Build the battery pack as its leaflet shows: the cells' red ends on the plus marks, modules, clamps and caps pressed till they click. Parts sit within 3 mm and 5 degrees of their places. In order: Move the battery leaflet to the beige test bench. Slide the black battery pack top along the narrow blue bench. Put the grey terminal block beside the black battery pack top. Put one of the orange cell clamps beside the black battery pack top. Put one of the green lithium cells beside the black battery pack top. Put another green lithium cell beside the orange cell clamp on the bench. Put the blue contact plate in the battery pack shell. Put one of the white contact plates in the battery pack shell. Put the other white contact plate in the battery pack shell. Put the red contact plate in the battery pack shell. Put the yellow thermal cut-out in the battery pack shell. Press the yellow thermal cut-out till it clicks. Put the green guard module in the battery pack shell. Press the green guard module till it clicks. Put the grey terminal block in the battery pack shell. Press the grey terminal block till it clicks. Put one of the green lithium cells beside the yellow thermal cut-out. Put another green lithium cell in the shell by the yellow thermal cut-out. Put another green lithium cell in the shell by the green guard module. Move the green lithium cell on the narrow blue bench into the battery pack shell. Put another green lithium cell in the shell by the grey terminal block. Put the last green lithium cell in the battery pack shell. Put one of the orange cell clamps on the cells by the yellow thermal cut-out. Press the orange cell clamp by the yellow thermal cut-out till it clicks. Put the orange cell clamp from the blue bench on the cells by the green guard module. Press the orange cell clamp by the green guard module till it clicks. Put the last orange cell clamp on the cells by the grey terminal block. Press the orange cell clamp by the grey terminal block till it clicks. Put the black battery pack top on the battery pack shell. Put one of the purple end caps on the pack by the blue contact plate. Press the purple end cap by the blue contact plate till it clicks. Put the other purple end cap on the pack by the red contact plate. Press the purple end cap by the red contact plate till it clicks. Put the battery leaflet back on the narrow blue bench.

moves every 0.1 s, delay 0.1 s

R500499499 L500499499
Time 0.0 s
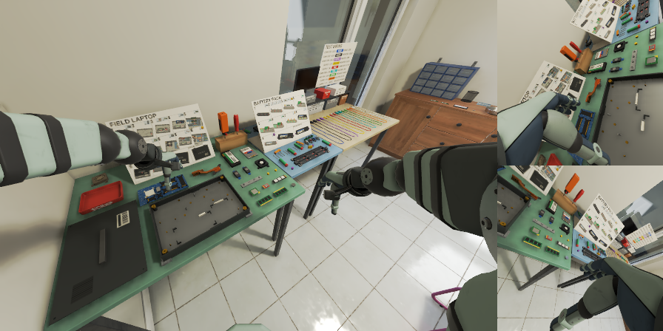C540 R558600327500600499500501600081t513490603i518589604m503589605r489590602e532512252 L443594344500600499500499400080t513510603i518411604m503411605r489410602e445510257 E499540

R500497499 L500496499
R500490499e500491501 L500489499e500491501
R500481499e500482502 L500481499e500482502
R501477499e501477502 L501477499e500477502
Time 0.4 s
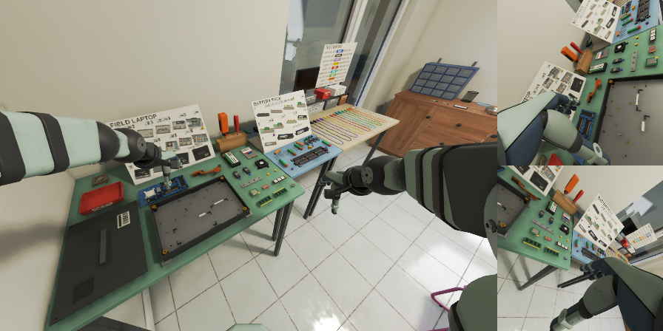C540 R558599327500600499500501600081t513490603i518589604m503589605r489590602e532513252 L443593344500600499500499400080t513510603i518411604m503411605r489410602e445512256 E499540

R501480498e501479503 L501481498e500479503
R500486499e500485503 L500487499e500485503
L500494499
hold
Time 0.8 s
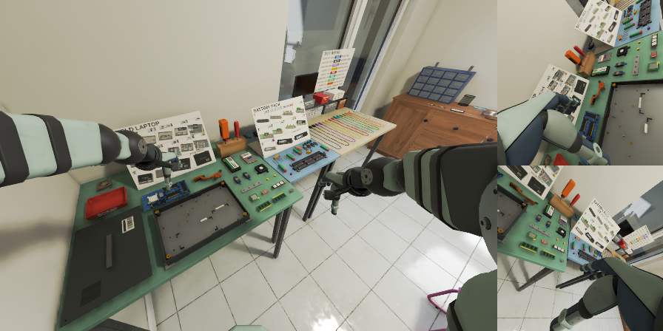C540 R558600327500600499500501600081t513490603i518589604m503589605r489590602e532513253 L443595344500600499500499400080t513510603i518411604m503411605r489410602e444511257 E499540

hold
hold
hold
B500499500
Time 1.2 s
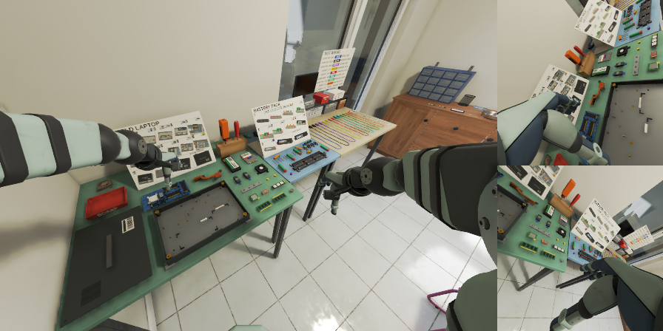C540 R558600327500600499500501600081t513490603i518589604m503589605r489590602e532512252 L443594344500600499500499400080t513510603i518411604m503411605r489410602e445510257 E499540

B502496502
R501500499 B505492504
B508487506
B510481508
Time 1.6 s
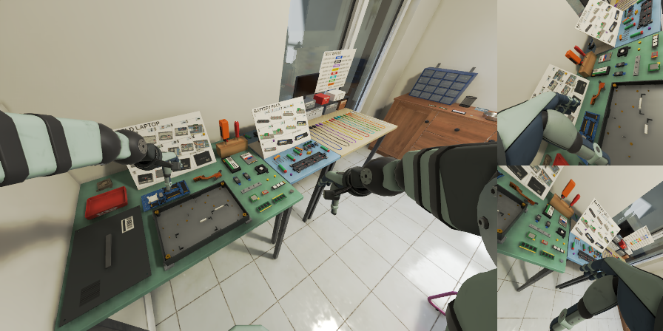C540 R558600327500600499500501600081t513490603i518589604m503589605r489590602e532512253 L443594344500600500500500400080t513510603i518411604m503411605r489410602e445510257 E500540

B513476511
B516471513
B518467515
B520462517
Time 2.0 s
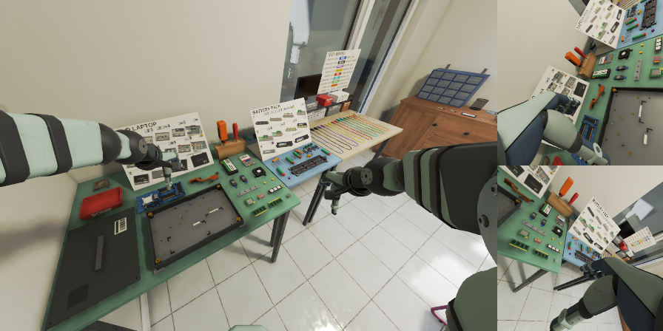C540 R558600327500600499500501600081t513490603i518589604m503589605r489590602e531512252 L443594344500600499500499400080t513510603i518411604m503411605r489410602e444510257 E500540

B523458519
B525455521
B527451522
B530447524
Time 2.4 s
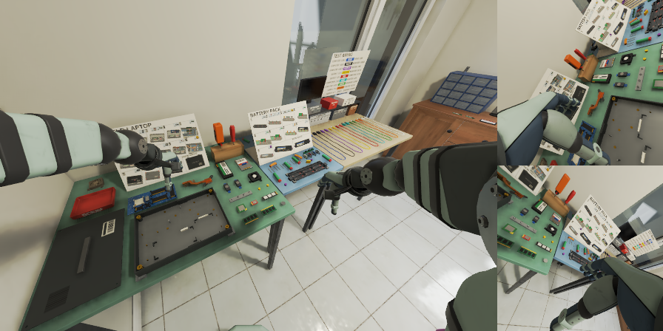C540 R558600327500600499500501600081t513490603i518589604m503589605r489590602e530512251 L443594344500600499500499400080t513510603i518411604m503411605r489410602e443510256 E499540

B532445525
B533442526
B534439528
B535437529
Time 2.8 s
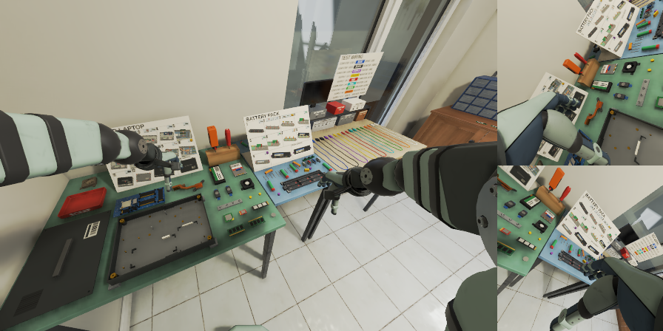C540 R558600327500600499500501600081t513490603i518589604m503589605r489590602e530512251 L443594344500600499500499400080t513510603i518411604m503411605r489410602e442510256 E499540

B536436529
B537435530
B538434531
B537434530
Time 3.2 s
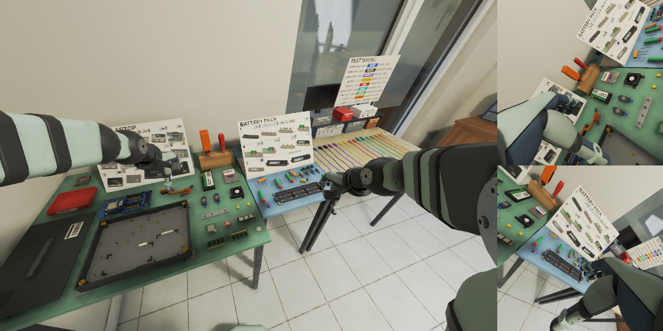C540 R558600327500600499500501600081t513490603i518589604m503589605r489590602e529512251 L443594344500600499500499400080t513510603i518411604m503411605r489410602e442510256 E499540

B537433530
B537434530
B537435530
B537435529
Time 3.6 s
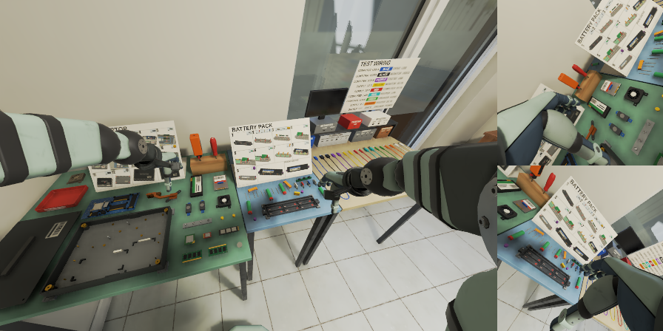C540 R558600327500600499500501600081t513490603i518589604m503589605r489590602e529512251 L443594344500600499500499400080t513510603i518411604m503411605r489410602e441510256 E499540

B536437529
B535439528
B533441527
B531444525
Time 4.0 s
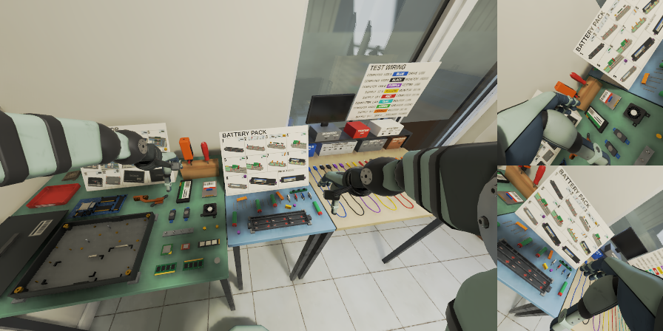C540 R558600327500600499500501600081t513490603i518589604m503589605r489590602e529512250 L443594344500600499500499400080t513510603i518411604m503411605r489410602e441510255 E499540

B530446525
B528450523
B526453521
B524457519
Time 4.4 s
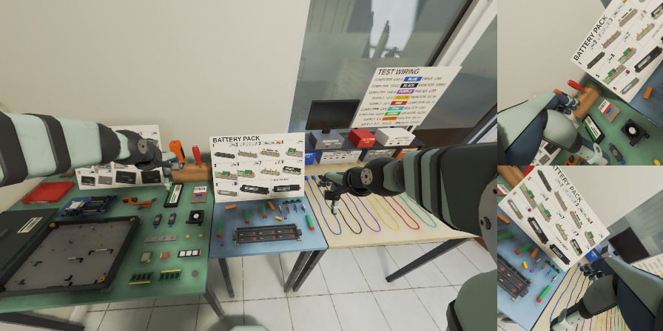C540 R558600327500600499500501600081t513490603i518589604m503589605r489590602e530512251 L443594344500600499500499400080t513510603i518411604m503411605r489410602e442510256 E499540

B522461518
B519466516
B516470514
B513475511
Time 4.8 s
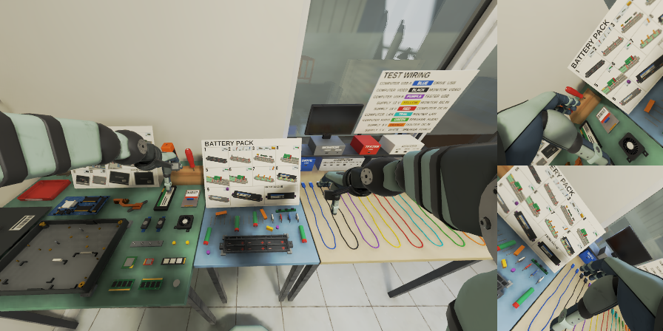C540 R558600327500600499500501600081t513490603i518589604m503589605r489590602e530512251 L443594343500600499500499400080t513510603i518411604m503411605r489410602e443510256 E499540

B511480509
B508485507
B506490505
B503495502
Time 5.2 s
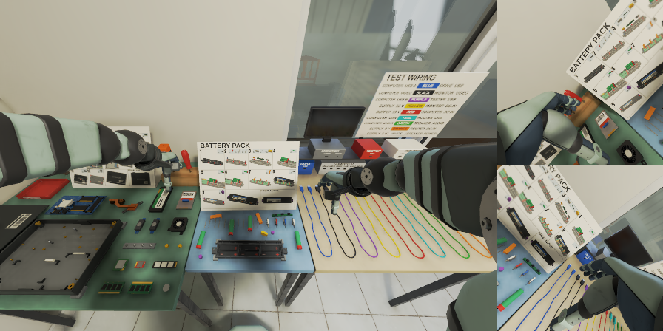C540 R558600327500600499500501600081t513490603i518589604m503589605r489590602e531512252 L443594343500600499500499400080t513510603i518411604m503411605r489410602e444510256 E499540

hold
hold
hold
hold
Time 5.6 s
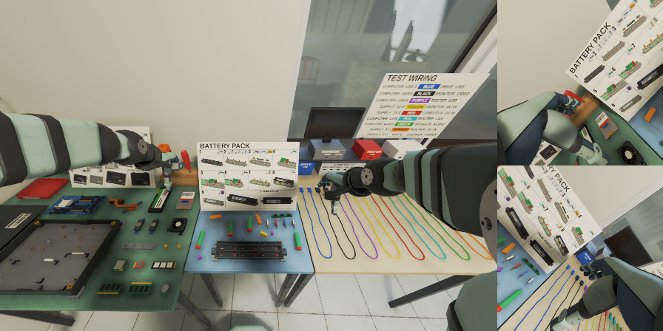C540 R558600327500600499500501600081t513490603i518589604m503589605r489590602e532512252 L443594343500600499500499400080t513510603i518411604m503411605r489410602e445510257 E499540

hold
E500504
E501522
E501548
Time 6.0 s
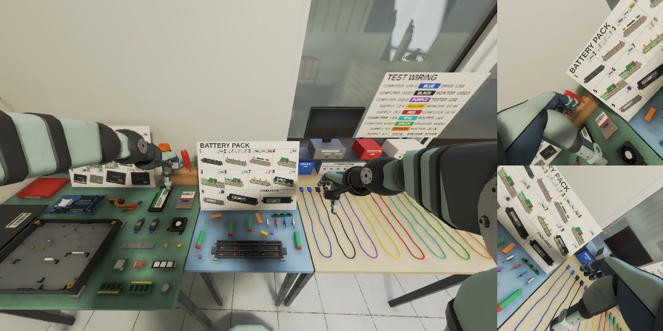C541 R558600327500600499500501600081t513490603i518589604m503589605r489590602e532512252 L443594344500600499500499400080t513510603i518411604m503411605r489410602e445510257 E500541

E502567
E502566
E501546
hold
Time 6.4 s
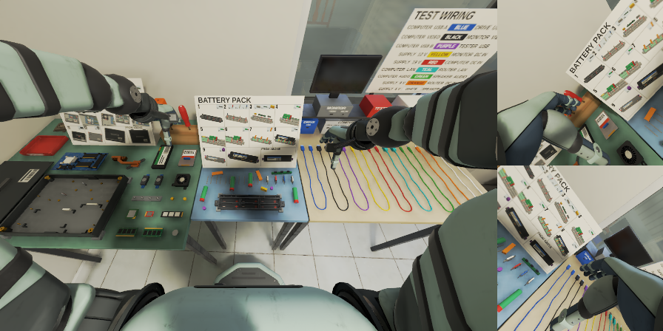C555 R559595329500600499501501600081t513490603i518589604m503589605r489590602e532507255 L444589346500600499499499400080t513510603i518411604m503411605r489410602e445505260 E500555

hold
hold
hold
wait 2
R503502505502504511500t500502501i500498501m500498500r500498500 L498503502502496489500t500498501i500502501m500502500r500502500
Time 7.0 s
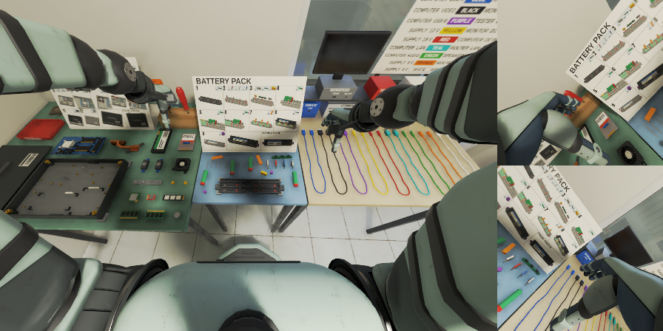C558 R559594330500600499501501600081t513490603i518589604m503589605r489590602e532506255 L444588347500600499499499400080t513510603i518411604m503411605r489410602e445504260 E500558

R505504512503509522500t500505501i500495501m500494500r500495500 L496506505503491478500t500495501i500505501m500506500r500506500
R507507516503512529500t500508501i500492501m500491500r500492500 L494510508503489471500t500492501i500508501m500509500r500509500
R508508518503512532500t500510500i500490500m500490500r500490500 L494511509502488468500t500490500i500510500m500510500r500510500
R508508518502512534500t500511500i500490500m500490500r500489500 L494512509501488466500t500489500i500510500m500510500r500510500
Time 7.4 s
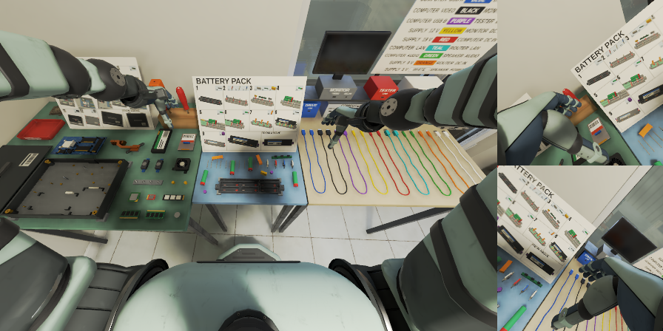C558 R559595334474597504512499599076t513495604i518583606m503584605r490585602e547505261 L443591350526597504510501400076t513505604i518417606m503416605r489416602e432507263 E500558

R508508518500512534500t500511500i500490500m500489500r500489500 L494512509500489466500t500489500i500510500m500511500r500510500
R507509518499511534500t500511500i500490500m500489500r500489500 L494512508498490466500t500489500i500510500m500511500r500511500
R506510518498509535500t500511500i500489500m500489500r500489500 L495513509497490465500t500489500i500511500m500511500r500511500
R506510518497508534500t500501500i500499500m500498500r500494500 L496514509496492465500t500499500i500501500m500502500r500506500
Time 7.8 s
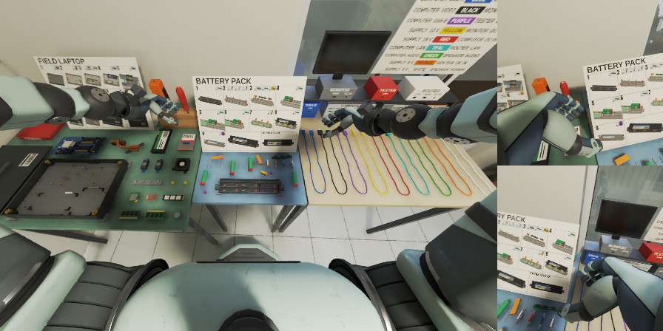C558 R561598343432573513527509596050t513508605i518570605m503571605r490571602e574512269 L442595354568573511525491403050t513492605i518430605m503429605r490429602e409518266 E500558

R505510518496507535500t500510499i500495499m500497499r500495500 L496514509495493465500t500490499i500505499m500503499r500505500
R504510518495505535500t500499500i500498500m500498500r500499500 L496514509494495465500t500501500i500502500m500502500r500501500
R504511518494504535500t500503500i500495500m500495500r500497500e539554518 L497514509494496465500t500497500i500505500m500505500r500504500
R504512520493502535500t500502500i500497500m500496500 L497515511494497465500t500498500i500503500m500504500
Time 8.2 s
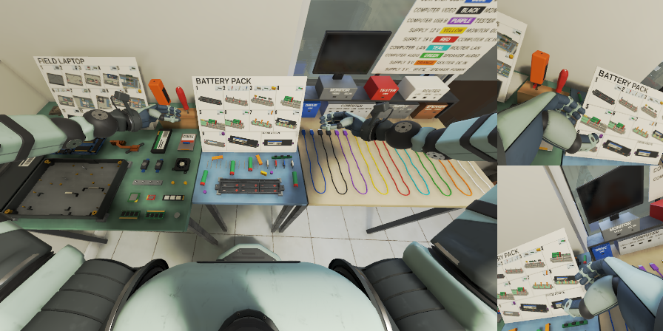C558 R562601351407532518527529592036t513516604i518564605m503565605r490564602e597529276 L442600358594532515525470408036t513484604i518436605m503435605r490436602e392538271 E500558

R503513522494501535500t501514498i500493499 L497516513494499466500t501486498i500507499
R503516528495500530500t500501500i500499500m500499500r500499500 L497519520494500469500t500499500i500501500m500501500e505555530
R502519533495499525500t500501500i500499500m500499500 L499522526495501474500t500499500i500501500m500501500e517556538
R500521534496499517500t499495501i500502501 L502523530496502482500t499505501i500498501e524553537
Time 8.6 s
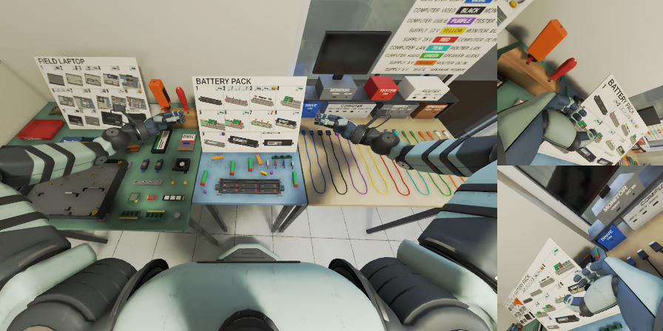C558 R564605362403486519511546588025t513523604i518559605m503561605r490562602e608555283 L440605365598486516508453412025t513478604i518441605m504439605r490439602e388561279 E500558

R500521533498499508500i500501500 L502522531498501491500
R499516529 L501518528i500499500
R499514524 L500515524500499499500
R499509515 L500509515
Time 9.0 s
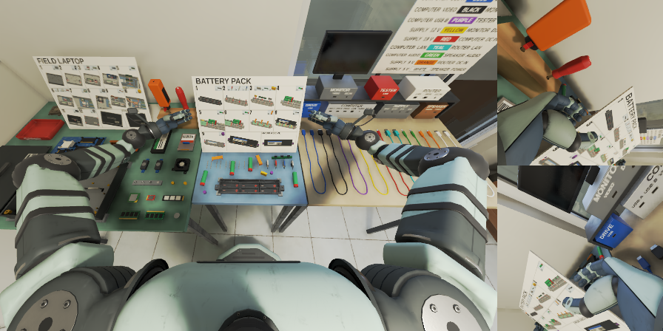C558 R564613375406471518501550586030t512518605i518560605m503561605r490561602e603577291 L441614378594470515498450414030t512482605i518439606m504439605r490439602e398581291 E500558

hold
hold
hold
hold
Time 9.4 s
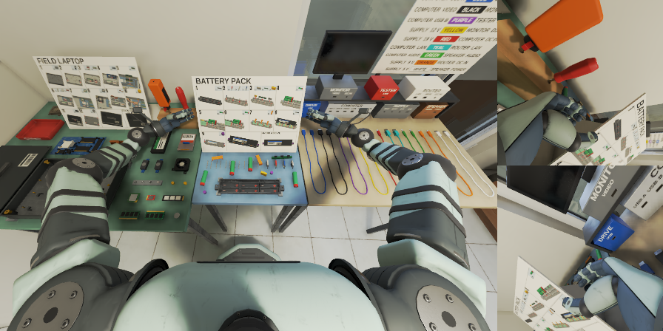C558 R564616380406471519502550586030t512518605i518560605m503561605r490561602e599584293 L441616382594470516498450414030t512482605i518439605m504439605r490439602e402588293 E500558

hold
R499499499
R499498498 L501499498
hold
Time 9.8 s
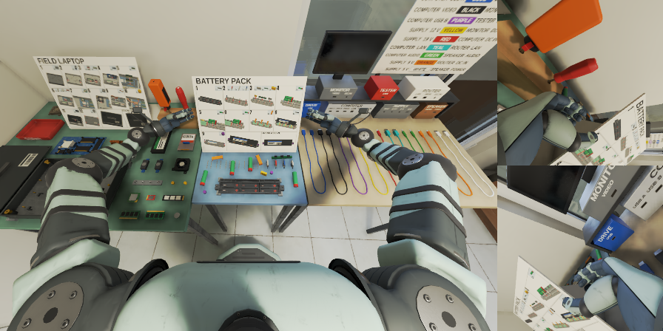C558 R564616380406471519502550586030t512518605i518560605m503561605r490561602e599584293 L441616382594470516498450414030t512482605i518439605m504439605r490439602e402587293 E500558

hold
hold
R492499501500500501500 L509497499
R484498503 L518495500
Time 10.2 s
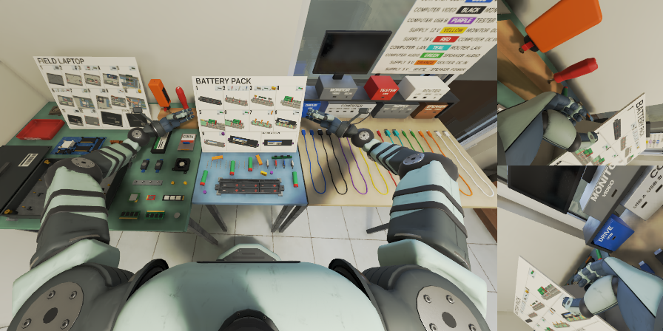C558 R564616380406471519502550586030t512518605i518560605m503561605r490561602e600584293 L441616382594470516498450414030t512482605i518439605m504439605r490439602e402587293 E500558

R478498504 L523493500
R478497504 L523493500
R478498504501500501500 L523493500
R478497505 L520494500
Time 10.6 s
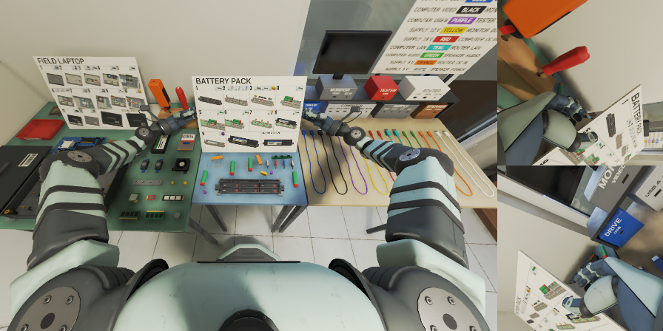C558 R557615382406470519501551586030t512518605i518560605m503561605r490561602e597582295 L449614383594470516498450414030t512482605i518439605m504439605r490439602e403582295 E500558

R479498505 L513496500
R481497504
R488498501
hold
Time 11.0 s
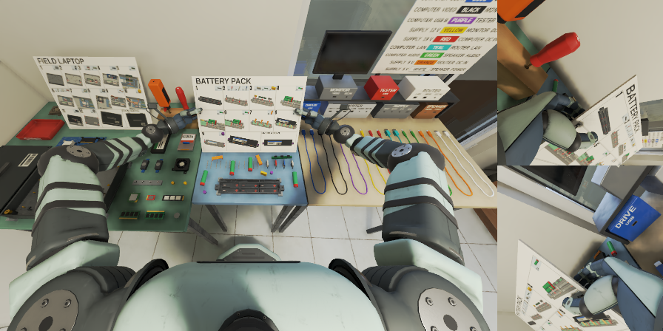C558 R548615385407469519501550587030t512518605i518560605m503561605r490561602e593581298 L455613383594470516499450414030t512482605i518439605m504439605r490439602e404580296 E500558

hold
hold
R500499499
Rt500502500i500499500m500499500r500498500 Lt500498500i500501500m500501500r500502500
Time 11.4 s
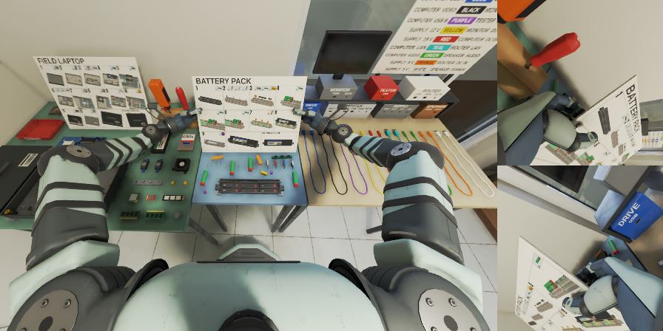C558 R547615385407470519501550587030t512518605i518560605m503561605r490561602e593580298 L455613383594470516498450414030t512482605i518439605m504439605r490439602e404580296 E500558

Rt500506500i500496500m500496500r500495500 Lt500494500i500505500m500504500r500505500
Rm500496500r500495500 Lm500504500r500505500
Rt500505500i500496500m500496500r500495500 Lt500495500i500505500m500504500r500505500
Rt500505500i500496500m500496500r500495500 Lt500495500i500505500m500504500r500505500
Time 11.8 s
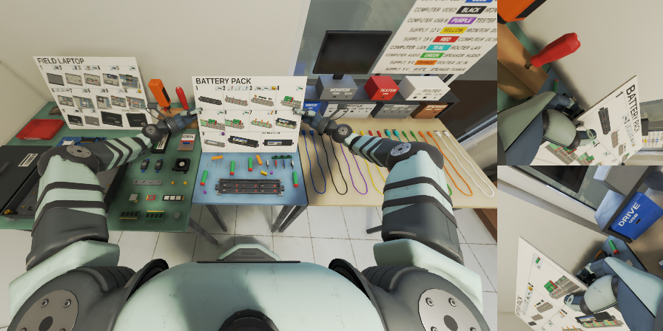C558 R547614385407470519501550587022t512523605i518557605m503557605r490557602e593581298 L455613383594470516498450414021t513477605i518444605m504443605r490444602e404580296 E500558

Rt500504500i500496500m500496500r500495500 Lt500496500i500505500m500504500r500505500
Rt500505500i500496500m500496500r500495500 Lt500495500i500505500m500504500r500505500
Rt500500499i500496500m500496500r500495500 Lt500495500i500505500m500504500r500505500
Ri500496500m500496500r500495500 Lt500495500i500505500m500504500r500505500
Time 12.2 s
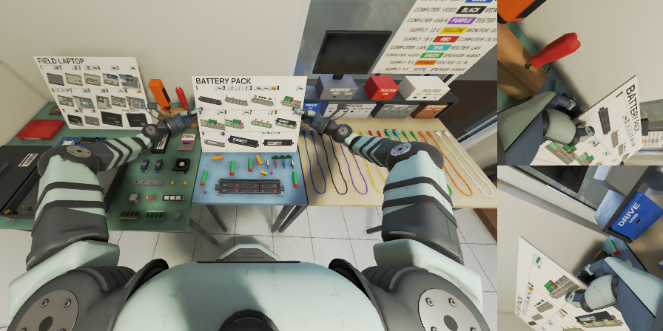C558 R547614385407470519501550587013t513527605i518552605m503552605r490551602e593581298 L455613383594470516498450414011t513472605i518449605m504448605r490450602e404580296 E500558

Rt500499500i500496500m500495500r500494500 Lt500495500i500505500m500504500r500505500
Rt500499500i500495500m500495500r500494500 Lt500495500i500506500m500505500r500500499
Ri500495500m500495500 Lt500495500i500506500m500505500
Ri500495500m500495500 Lt500499499i500501499m500505500r500498500
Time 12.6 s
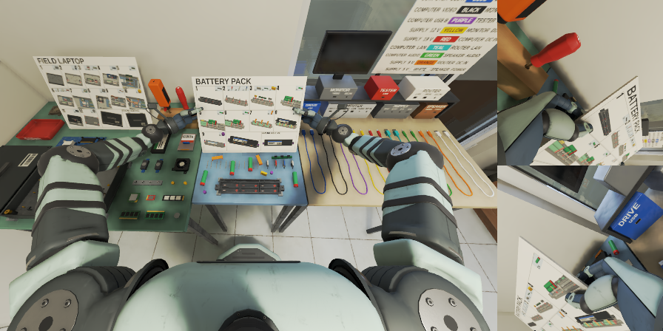C558 R547615385407470519501550587009t513525604i518547605m503547605r490544603e593581298 L455613383594470516499449414001t513467605i518454606m504453605r489453602e404580296 E500558

Rt500501500m500499500 Lt500497499i500503499m500501500
Rt501510498i500495498m500498499 Lt502483493i499510496m500503498r500501500
Rt500501500i500498500m500499500 Lt504469485i498516493m500506496r500504499
Rt500505499i500498499r500498500 Lt506462477i498520489m501509495r501505498
